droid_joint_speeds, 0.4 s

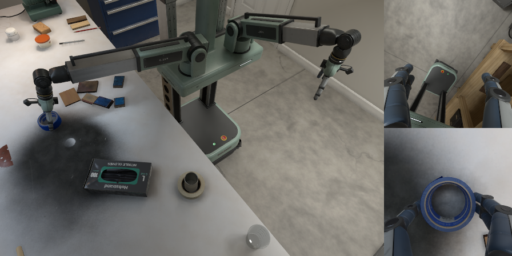R joints 99 95 263 0 -77 90, -71 -916 927, -5 -30 -95, -99 16 0, 92, tips 0 -55 146, 12 53 147, -12 54 147. L joints 0 112 153 0 -112 118, 580 170 1073, 0 0 -100, 47 -88 0, 126, tips 0 75 145, 12 -74 147, -12 -74 147. Torso joints 590. Camera 873 -781 1848, -46 35 -82, 58 81 2

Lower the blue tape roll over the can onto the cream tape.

[0.00, 0.00, 0.000, 0.00, 0.00, 0.00, 0.41, 0.000, 0.030, 0.001, 0.000, -0.034, -0.001, 0.000, -0.034, -0.001, 0.00, 0.00, 0.000, 0.00, 0.00, 0.00, 0.00, 0.000, 0.000, 0.000, 0.000, 0.000, 0.000, 0.000, 0.000, 0.000, 0.000]
